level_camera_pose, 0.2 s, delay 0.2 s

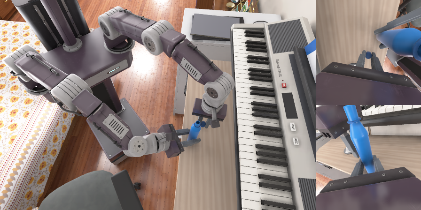R 124 708 264, 83 47 30, 35 0 -94, 32. L 165 710 319, 0 100 0, -96 0 27, 20. Camera 762, -3 87 50, 100 3 0
R531677316583547530535500406032 L541678330500600500404500527020

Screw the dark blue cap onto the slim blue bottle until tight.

R531677316583547530535500406023 L541659331500600500403500522000
